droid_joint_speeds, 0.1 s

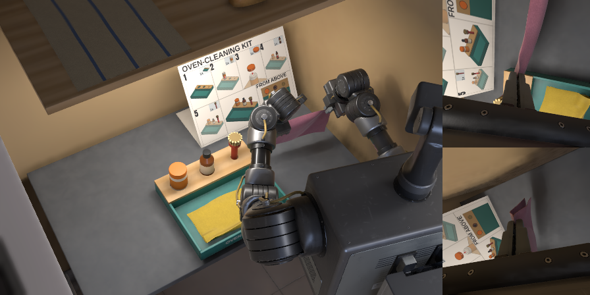R joints 33 -4 -12 85 6 -94 89, 669 -164 1015, 41 4 -91, -91 -11 -41, 2. L joints 37 -9 -16 80 -45 -95 -20, 641 42 1016, 42 -3 -91, -91 -11 -41, 2. Torso joints 900. Base. Camera -432 507 2306, 61 -17 -77, -26 -96 1

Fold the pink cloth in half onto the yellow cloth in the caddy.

[-0.02, 0.01, -0.06, 0.05, 0.02, -0.03, 0.04, 1.00, -0.05, -0.02, 0.08, 0.10, -0.04, -0.06, -0.04, 1.00, 0.000, -0.096, -0.001, 0.33]
